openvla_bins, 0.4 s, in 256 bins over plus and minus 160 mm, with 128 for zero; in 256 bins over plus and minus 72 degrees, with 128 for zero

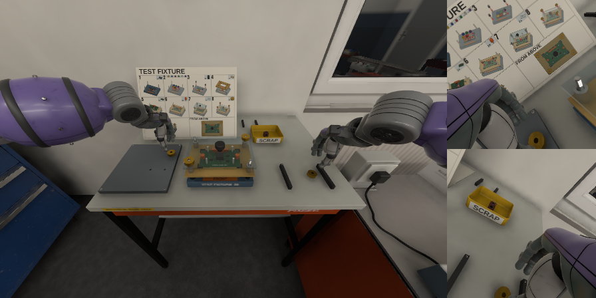R 298 29 462, 0 76 64, 18 -63 75, 38, tips 15 20 124, 23 73 125, 6 73 125, -10 40 66. L -202 -22 541, 0 77 64, -6 64 -76, 37, tips 15 -20 125, 23 -72 125, 7 -73 125, -10 -40 66. Base. Head 0 40. Camera 407, 0 -76 -65

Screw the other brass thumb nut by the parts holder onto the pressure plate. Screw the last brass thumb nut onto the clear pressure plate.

129 144 142 129 115 117 101 128 128 128 128 128 128 128 128 128 128 128 128 128 131 130 129 126 125 100 128 128 128 128 128 128 128 128 128 128 128 128 128 128 128 128 128
